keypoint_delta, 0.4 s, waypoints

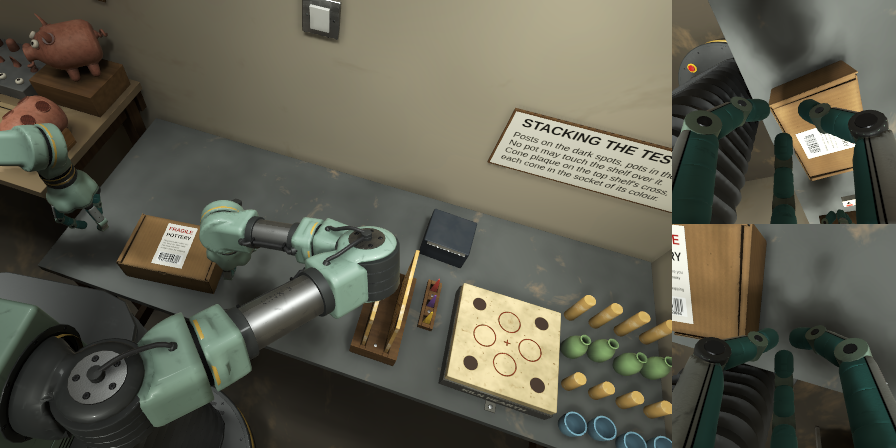R -183 894 476, -9 97 24, 82 21 -53, 13, tips 0 -14 146, 13 7 146, -12 7 146. L -494 847 542, 0 100 0, 8 0 100, 30, tips 0 23 147, 20 -11 146, -20 -12 146. Base. Camera 1034, 5 84 55, 100 -6 0

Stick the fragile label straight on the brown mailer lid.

R500500500504501498497500503t500500500i500500500m500500500 L498499501500500504499500495t500501500i500499501m499501501 B500500500
